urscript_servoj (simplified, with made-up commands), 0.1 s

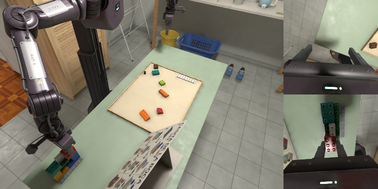R joints 74 114 -108 73 -60 15 -19, 114 -722 113, 0 0 -100, -94 33 0, 31. L joints -48 130 27 120 -54 9 149, 403 280 178, 0 0 -100, 0 -100 0, 110. Torso joints 802. Base. Camera 478 -962 795, -14 66 -74, 97 22 1
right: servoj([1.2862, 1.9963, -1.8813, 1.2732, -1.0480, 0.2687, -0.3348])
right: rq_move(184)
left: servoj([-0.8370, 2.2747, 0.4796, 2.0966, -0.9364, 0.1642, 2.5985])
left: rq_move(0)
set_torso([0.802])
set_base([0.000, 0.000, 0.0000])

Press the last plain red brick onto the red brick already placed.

right: servoj([1.2894, 1.9848, -1.8993, 1.2593, -1.0346, 0.2763, -0.3334])
right: rq_move(254)
left: servoj([-0.8380, 2.2771, 0.4816, 2.0966, -0.9367, 0.1647, 2.6011])
set_base([0.000, 0.000, 0.0002])
